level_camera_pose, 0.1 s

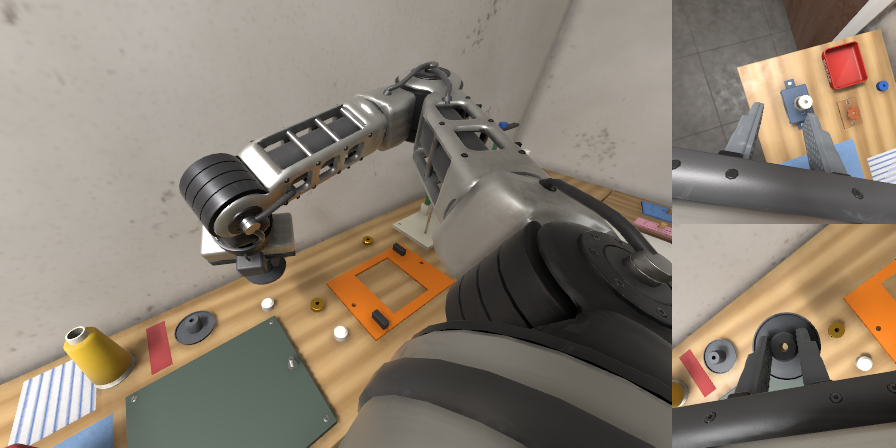R -121 301 311, -9 87 49, 98 0 18, 26. L -476 239 -167, -47 88 -6, -12 0 99, 42. Base. Head -52 36. Camera 1241, 0 59 81, 100 0 0
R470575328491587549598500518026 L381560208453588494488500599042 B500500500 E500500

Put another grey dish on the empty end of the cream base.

R476577331494587549599499512016
